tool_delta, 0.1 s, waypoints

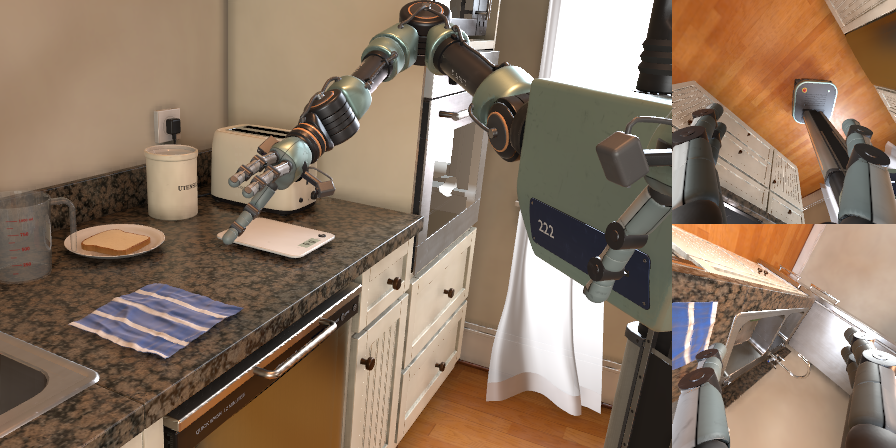R -123 269 842, -53 47 -71, 22 -73 -65, 126, tips 0 -75 146, 12 74 147, -12 74 147. L 230 185 370, 0 100 0, -28 0 96, 126, tips 0 75 145, 12 -74 147, -12 -74 147. Camera 1404, 2 32 95, 100 -5 0

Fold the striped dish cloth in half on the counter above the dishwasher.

R513442503523498507500t500500500i500500500m500500500 L500500498500500500500
